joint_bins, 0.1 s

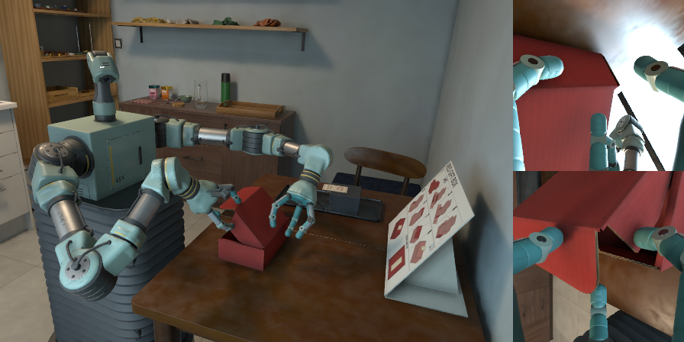R joints 61 30 -46 129 96 -96 -127, 461 2 137, 34 68 -65, -36 -55 -76, 72, tips 0 -44 147, 38 22 147, -38 22 146. L joints 89 22 -85 50 -86 99 -27, 620 70 93, -14 -62 -77, 93 -35 11, 72, tips 0 44 147, 38 -22 146, -38 -22 146. Torso joints 196. Base. Camera 933 -850 620, -39 86 -34, 90 43 4

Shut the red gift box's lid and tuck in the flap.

128 128 128 128 128 128 128 123 128 128 128 128 128 128 128 128 128 128 128 128 128 128 128 128 129 128 128 128 128 128 128 128 128 128 128 128 128 128
